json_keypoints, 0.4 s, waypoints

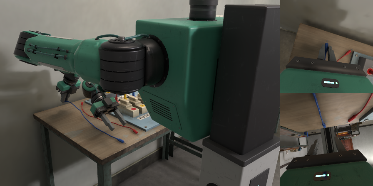R 385 75 60, -82 -15 -55, 18 -98 0, 56. L 796 138 51, 44 12 -89, 28 -96 1, 11. Base. Camera -450 589 558, 75 -56 -34, -59 -80 2
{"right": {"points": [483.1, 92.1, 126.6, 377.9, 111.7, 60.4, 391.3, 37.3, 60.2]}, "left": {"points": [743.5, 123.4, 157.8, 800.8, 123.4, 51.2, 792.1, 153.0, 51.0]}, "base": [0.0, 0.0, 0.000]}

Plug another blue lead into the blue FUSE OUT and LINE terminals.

{"right": {"points": [488.2, 95.9, 127.1, 383.2, 115.7, 60.7, 396.6, 41.3, 60.4]}, "left": {"points": [744.0, 122.3, 166.2, 796.3, 127.6, 57.9, 790.3, 146.7, 57.8]}, "base": [0.1, 0.0, 0.000]}
